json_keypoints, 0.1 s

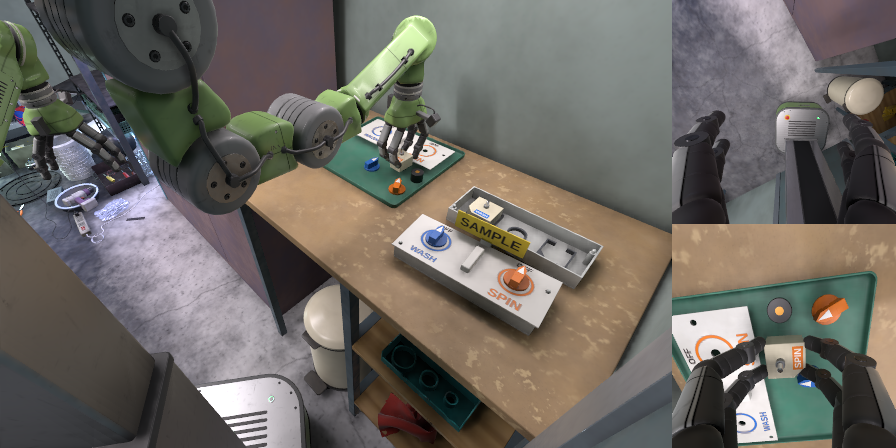R 408 -566 52, 0 0 -100, -50 87 0, 40, tips 18 -27 146, 18 29 146, -18 26 146, -18 -26 146. L 430 160 107, 0 0 -100, 0 -100 0, 126, tips 18 74 147, 18 -74 147, -18 -74 147, -18 74 147. Base. Camera -286 -339 524, 72 -6 -70, -13 -99 -5
{"right": {"points": [407.4, -566.4, 171.9, 422.6, -592.3, 51.9, 392.4, -540.2, 52.0], "thumb": [18.4, -27.1, 146.5], "index": [18.4, 29.1, 146.3], "middle": [-18.4, 26.2, 146.3], "ring": [-18.4, -25.8, 146.0]}, "left": {"points": [430.6, 159.6, 227.0, 430.3, 86.7, 106.9, 430.3, 232.8, 107.1], "thumb": [18.4, 74.0, 146.6], "index": [18.4, -74.1, 146.5], "middle": [-18.4, -74.1, 146.5], "ring": [-18.4, 74.1, 146.5]}, "base": [0.0, 0.0, 0.000]}

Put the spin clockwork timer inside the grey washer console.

{"right": {"points": [387.7, -579.6, 204.9, 399.2, -599.1, 84.9, 376.4, -559.8, 84.9], "thumb": [18.4, -7.1, 140.0], "index": [18.4, 1.6, 137.3], "middle": [-18.4, 0.7, 137.3], "ring": [-18.4, -0.3, 137.0]}, "left": {"points": [430.1, 159.9, 227.2, 430.0, 86.9, 107.2, 429.9, 233.0, 107.2]}, "base": [0.1, 0.0, 0.001]}
